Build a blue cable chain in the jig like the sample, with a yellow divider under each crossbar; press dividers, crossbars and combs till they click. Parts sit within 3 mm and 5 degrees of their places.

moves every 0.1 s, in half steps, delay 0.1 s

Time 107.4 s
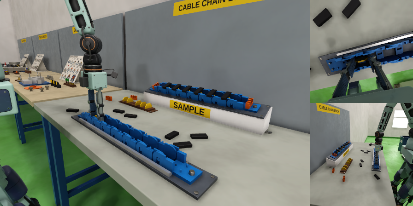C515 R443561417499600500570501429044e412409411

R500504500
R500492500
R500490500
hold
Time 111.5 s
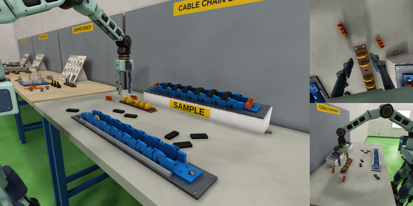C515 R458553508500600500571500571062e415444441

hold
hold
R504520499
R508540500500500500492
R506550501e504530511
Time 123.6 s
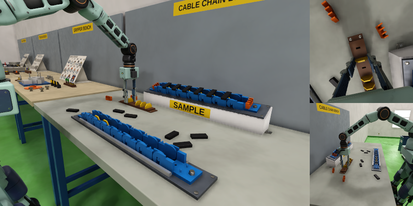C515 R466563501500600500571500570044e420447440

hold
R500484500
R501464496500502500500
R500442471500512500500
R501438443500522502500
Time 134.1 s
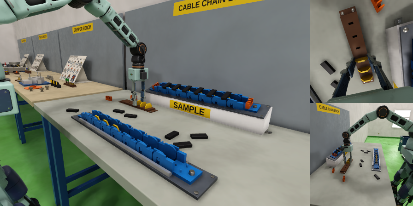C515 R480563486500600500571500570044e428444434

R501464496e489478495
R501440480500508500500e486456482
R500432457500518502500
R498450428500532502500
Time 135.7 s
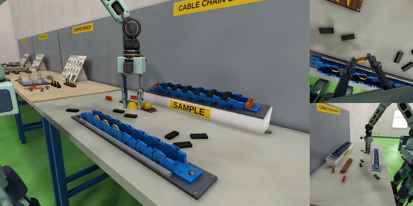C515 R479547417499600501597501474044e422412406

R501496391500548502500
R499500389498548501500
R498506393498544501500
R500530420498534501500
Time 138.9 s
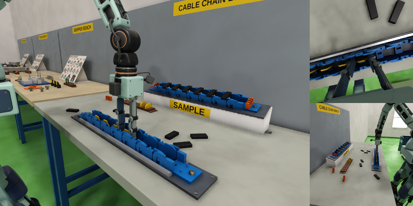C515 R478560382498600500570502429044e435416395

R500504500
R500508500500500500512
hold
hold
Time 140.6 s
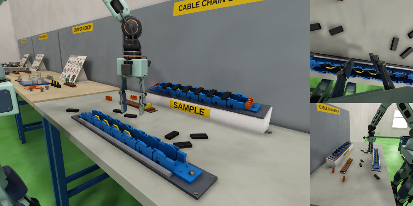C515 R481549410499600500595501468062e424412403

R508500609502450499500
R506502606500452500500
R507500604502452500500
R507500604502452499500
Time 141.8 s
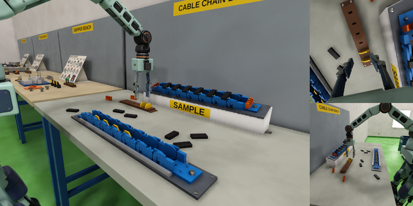C515 R486551478499600499573501569062e430436427

R502512511
hold
R500500500500500500500
hold
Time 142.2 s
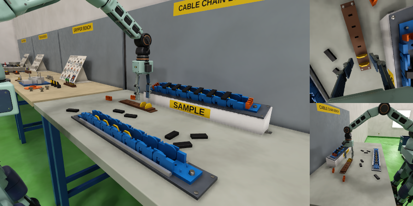C515 R486553479500600500571500570062e430438428

hold
hold
hold
R502522499e500512510
R504542499500500500492
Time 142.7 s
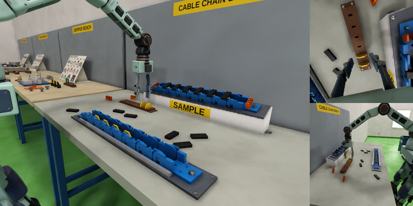C515 R486554479500600500571500571062e430439429

R504550501
R502542500
R500524500
hold
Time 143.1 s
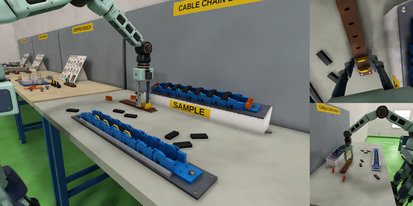C515 R487563479500600500571501571054e432444431

hold
R500498500500500500460
R500500500500500500460
R502500500500500500460
R500500498500500500460
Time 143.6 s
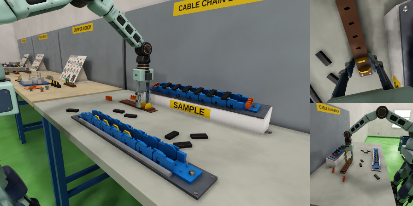C515 R487563479500600500571500571049e432444431

R500502500500500500490
R500502500500500500490
R500502500500500500490
hold
hold
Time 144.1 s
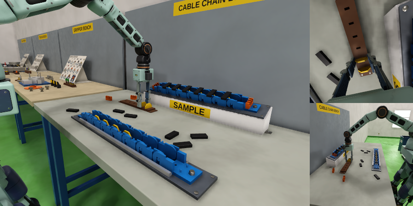C515 R487563479500600500571500571044e432444431

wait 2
R500486500
R500468498500502500500
R499442485500506500500
R500432465500514500500
R505448435500526500500
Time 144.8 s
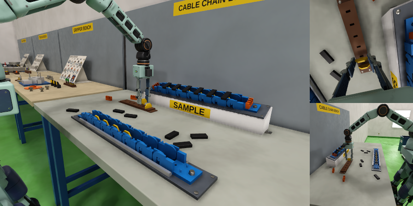C515 R487556478500600500572500569044e430439429

R505478409500536502500
R504494396500542502500
R504496394500544502500
R504498394500544502500e493466468
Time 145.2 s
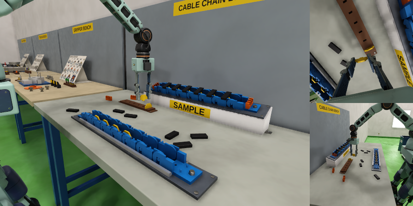C515 R487549458500600501589500546044e428424418

R506498393498544501500
R503498398498542501500
R504498396498542501500
R504498394500542502500
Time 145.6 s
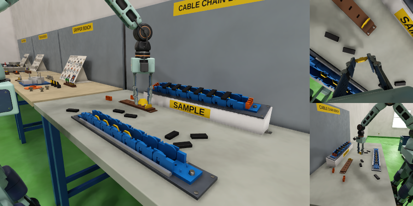C515 R488548437500600501598500518044e427419412

R506498397500542502500
R504498394498542501500
R506496395498542501500
R504496394500544502500
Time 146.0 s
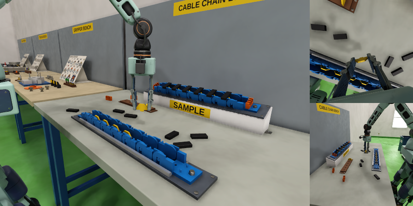C515 R489548415499600501599501486044e428415404

R504498396500542502500
R504498394498542500500e510496476
R506498395498544500500
R506500397498542501500
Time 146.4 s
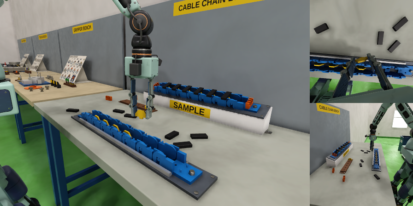C515 R490547388499600501587501450044e431412395

R505508400498540501500
R502534431500528500500
R500554463500516500500
R502552484
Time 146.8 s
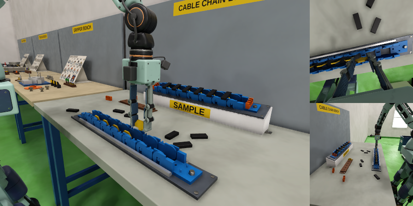C515 R490550372498600501572502431044e436414390

R501534496
hold
R500504502
hold
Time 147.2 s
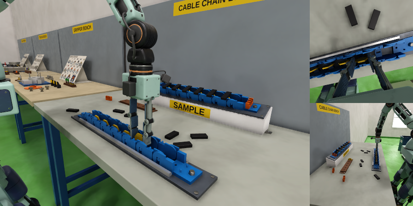C515 R490558369498600501570501429044e441418390

hold
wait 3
R500502502
R500504502
R500508502
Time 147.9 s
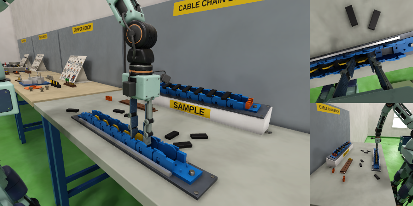C515 R490558370498600501571502429044e441419390

R500512500
R500516500
R500516500
R500516500
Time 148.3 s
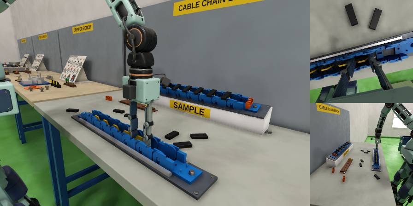C515 R490561370498600500571502429044e442420390

R500520500
R500520500
hold
R500506500
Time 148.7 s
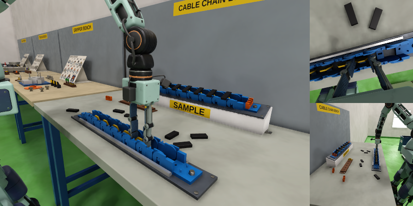C515 R490561370499600501571501429044e443420389

R500494500
R500490500
hold
hold
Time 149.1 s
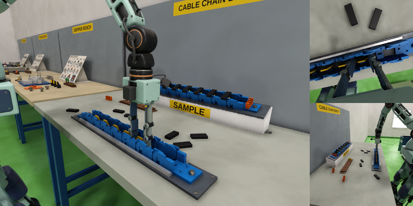C515 R490561370498600501570502429044e442420389

hold
hold
R500502500
R500506500500500500512
R500506500
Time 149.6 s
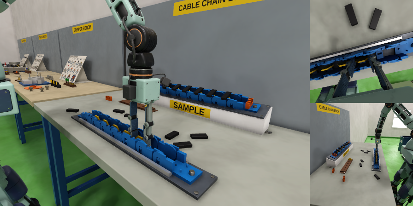C515 R490560370498600501571502429044e442420389

hold
hold
hold
hold
R500482500
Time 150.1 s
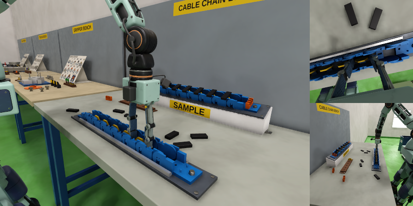C515 R490561370498600501571502429056e443420389

R499462504500500500505
R499444522500510500500e462476524
R500438545500522500500
R502460579500532502500
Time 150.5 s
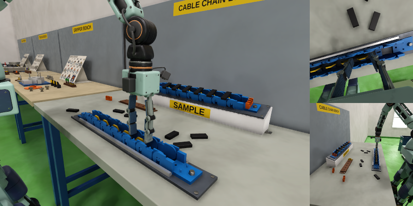C515 R490554372499600501568502427062e438416391

R503486601500542502500
R501502611498548501500
R500502613498550500500
R501502611500548500500
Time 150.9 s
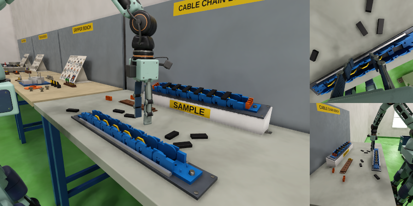C515 R491549391498600500544501410062e430416404

R503502610502548500500
R503502612500548498500
R501500609500548498500e471534565
R501500609502548500500
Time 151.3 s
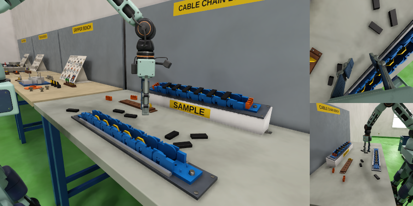C515 R492549419499600500505500400062e423424422

R503502612502548500500
R501502609500548500500
R499500609500548498500
R501500609500548498500
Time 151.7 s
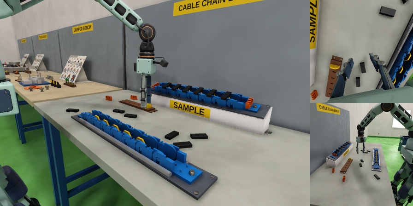C515 R492549439499600500473499404062e419431431

R502502607502548499500
R502506605502546500500
R501510595502542500500
R502516562500528498500
